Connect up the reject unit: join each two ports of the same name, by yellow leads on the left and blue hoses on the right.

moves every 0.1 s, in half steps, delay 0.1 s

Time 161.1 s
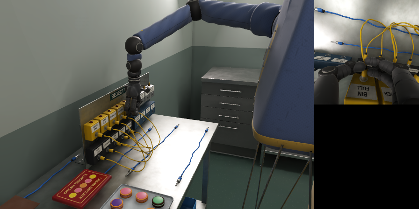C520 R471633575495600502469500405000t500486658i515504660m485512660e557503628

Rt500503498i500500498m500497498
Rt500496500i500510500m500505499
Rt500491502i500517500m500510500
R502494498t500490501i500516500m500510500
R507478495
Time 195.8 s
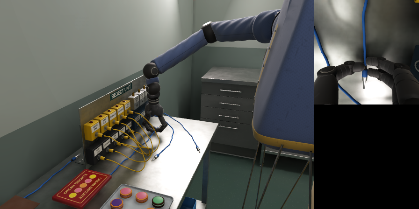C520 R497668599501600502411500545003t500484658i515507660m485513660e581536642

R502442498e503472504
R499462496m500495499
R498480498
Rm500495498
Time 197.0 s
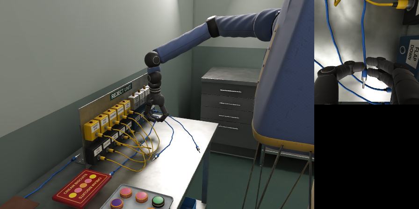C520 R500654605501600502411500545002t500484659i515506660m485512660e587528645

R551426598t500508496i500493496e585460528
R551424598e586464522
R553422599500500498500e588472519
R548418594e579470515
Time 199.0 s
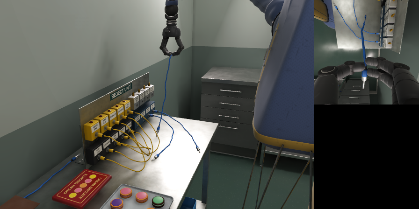C520 R524567652500600501411499545001t500485659i515506660m485512660e632472645

R452440394e447438469
R452450396498500498500e448434463
R465436416e465440467
R487412451498496500500e490454473
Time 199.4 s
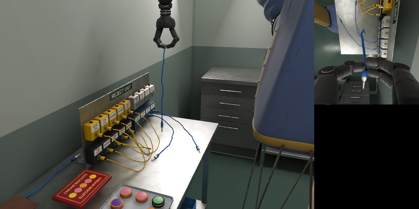C520 R515554631501600501411500545001t500485659i515506660m485512660e623457638

R501410478e503464479
R507450491498496500500e502484490
R503486495
hold
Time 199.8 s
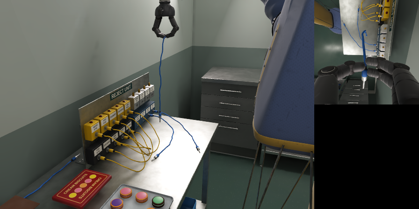C520 R515540627500600500409500542001t500485659i515506660m485512660e622448633

hold
hold
hold
R503494493
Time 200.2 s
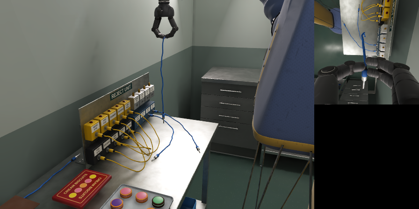C520 R514541627501600500409501542001t500485659i515506660m485512660e622448633

hold
hold
hold
hold
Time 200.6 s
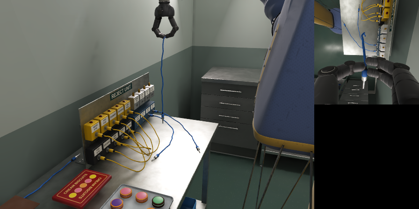C520 R514541627500600500409500542001t500485659i515506660m485512660e622448633

R501496496
hold
hold
hold
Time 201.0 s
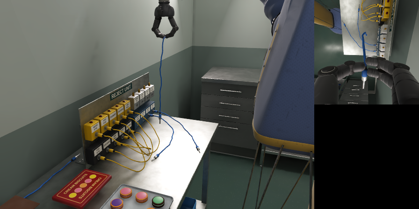C520 R514541627500600500409500542001t500485659i515506660m485512660e622448633

hold
hold
hold
R507470481500494500500e505484491
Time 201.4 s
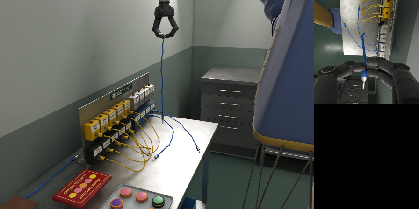C520 R514541627500600500409500542001t500485659i515506660m485512660e622448633

R511450466500486500500e511466480
R515458453500480502500e512472484
R518482443500474500500e509488495
R516496433500470500500e504496497
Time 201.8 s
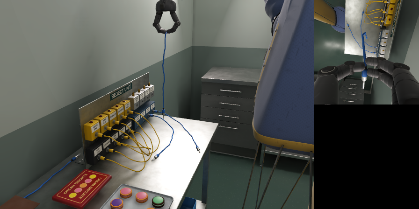C520 R516534620500600500405500532001t500485659i515506660m485512660e624442630

R511500422500464500500e499494496
R506498406498458500500e493490491
R504496392498454498500e484484486
R500496377498450498500e471480482
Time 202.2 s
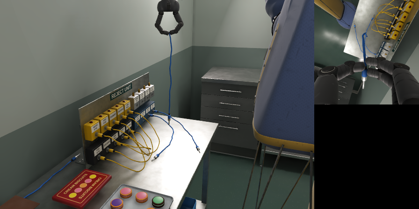C520 R518534603500600501400500504001t500485659i515506660m485512660e624439628

R494496363498444500500e460474476
R483496355498442500500e447470467
R476496350498442500500e433468459
R467498347496442499500e422468453
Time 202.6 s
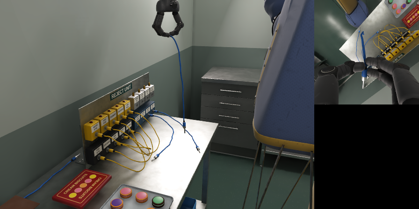C520 R516534574500600502407501463001t500485659i515506660m485512660e615432621

R461498348496442499500e415470446
R460498352496446501500e413474442
R461496360496452501500e417478442
R461496376496458501500e425482444
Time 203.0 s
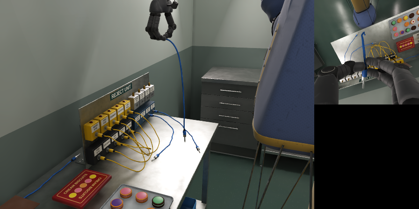C520 R507534543500600501429501429001t500485659i515506660m485512660e596424607

R464496392496462501500e434488447
R468498404496466501500e440492452
R474502417498474500500
R478522435498480502500
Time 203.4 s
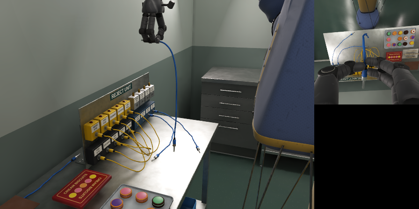C520 R500534521500600501451501413001t500485659i515506660m485512660e581419593

R482548446498482502500
R488578461498488500500e441534495
R495596479498492500500e442544503
R502602512e457552527
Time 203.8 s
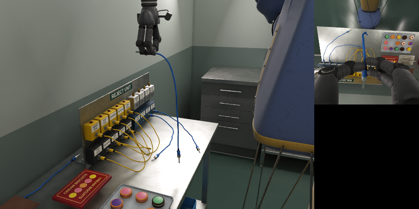C520 R496547511500600501461501408001t500485659i515506660m485512660e569422587

R507592547e481554549
R514578583e510552567
R518566605e530550576
R517564613500500502500e536550578
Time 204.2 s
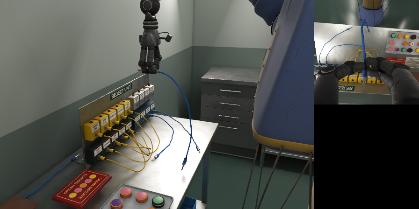C520 R498566524500600500462500408001t500485659i515506660m485512660e564432595

R514568611e533552572
R512574607e530556566
R511576603e530558564
R513578599e529558560
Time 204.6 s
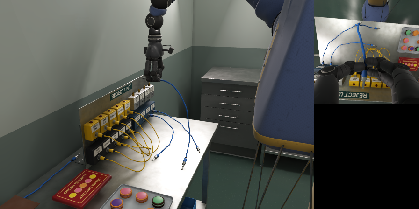C520 R501582549500600499462499407001t500485659i515506660m485512660e572443611

R513580599e529560556
R514584597502500502500e526562553
R514586595e523564549
R514588591e521564545
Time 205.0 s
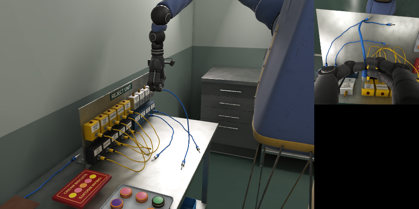C520 R503601571499600499462499407001t500485659i515506660m485512660e578456624

R511592589e518568542
R511594585502500502500e516568538
R510598583e511568535
R509600577e504570530
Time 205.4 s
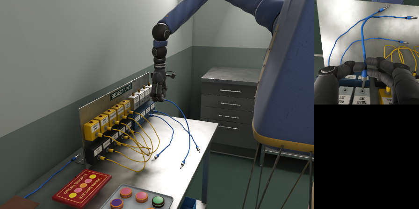C520 R506622591500600500462500407001t500485659i515506660m485512660e582469632

R509602572e500568524
R496598557e496586525
R484588545e496596525
R473576534e497598523
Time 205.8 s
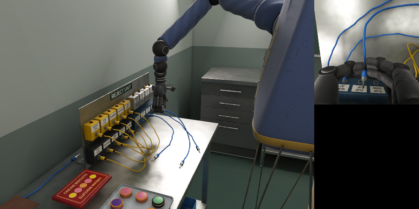C520 R506644605500600500462500407001t500485659i515506660m485512660e582484638

R465564523e492594515
R468548513e494582511
R475532506e495568507
R484518500e501550506
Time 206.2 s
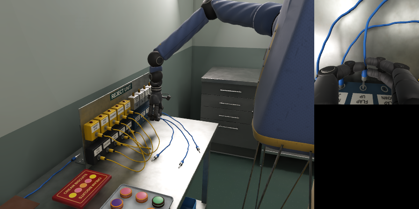C520 R499657611500600500462500408001t500485659i515506660m485512660e580503641

R490510499e507536507
R496504499e509528507
R498500498500500502500e505522503
Re502516502
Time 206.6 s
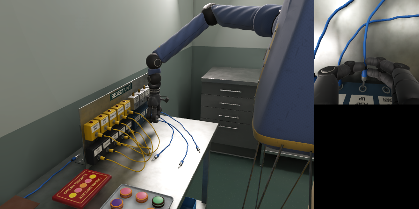C520 R497660611499600500462500408001t500485659i515506660m485512660e581511642

hold
hold
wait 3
R500496500
hold
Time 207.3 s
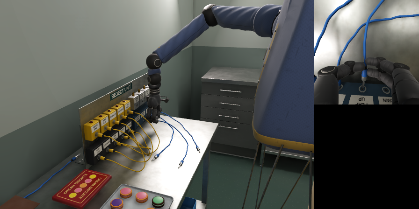C520 R497660611499600500462500408001t500485659i515506660m485512660e582512643

hold
R502498498
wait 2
R496500503500498498500e489514496
R491506505499496494500e483524494
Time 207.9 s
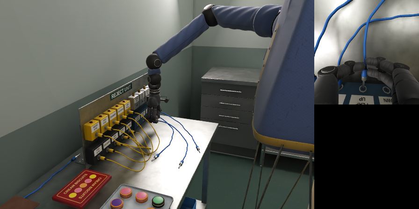C520 R497660612498600500462500408001t500485659i515506660m485512660e582512643

R487506506499496496500e483528492
R484502504e493526497
R488498504
R490492503500500500500
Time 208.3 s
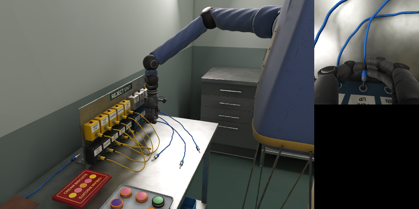C520 R494662614501600500464500407001t500485659i515506660m485512660e580517642

R492492499
R497498496
hold
hold
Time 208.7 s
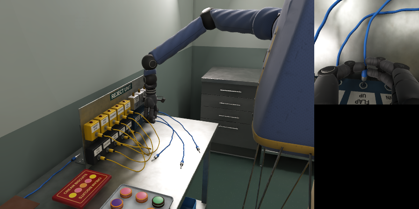C520 R493661614501600500464500407001t500485659i515506660m485512660e579517642

R494496501e489500496
R484496504e483500492
R479496505e480504491
R481500507e485508494
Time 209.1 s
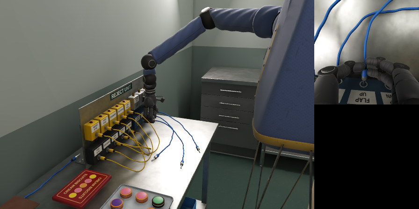C520 R492661615501600500464500407001t500485659i515506660m485512660e578516641

R484494504
hold
hold
hold
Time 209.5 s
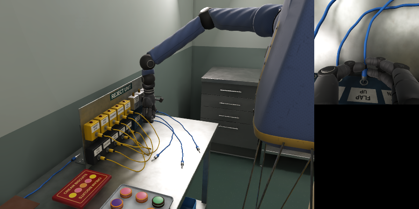C520 R490662615501600500464500407001t500485659i515506660m485512660e576517640

R484496504
R479496507
R473494508
R469494509500498500500
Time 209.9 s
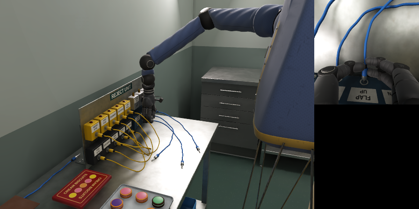C520 R490662616501600500464500407001t500485659i515506660m485512660e576517640

hold
R488496502
R498496498
R505496495
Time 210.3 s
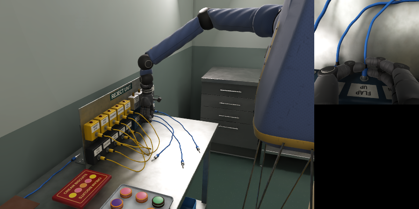C520 R487661617501600500464500407001t500485658i515506660m485512660e574517640

R507496495
hold
hold
Rt500506496i500496497m500495497
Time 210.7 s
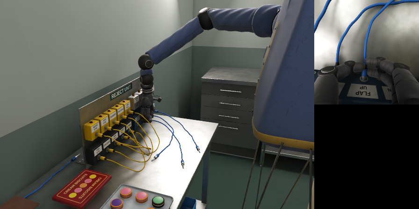C520 R488661616501600500465500406001t500485659i515506660m485511660e575517640

Rt500500498i500504498m500501498
Rt500493500i500513499m500509499
R503494495t500491501i500515500m500511500
R507480495t500492501i500513501m500510501
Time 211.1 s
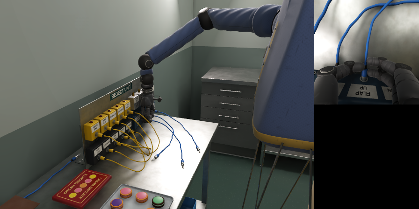C520 R488661616502600499465500406007t500483658i515511659m485514659e575517640

R513462494t500497500i500506501m500505501
R528448488m500501500
R543440479e543468518
R559436473e554466520
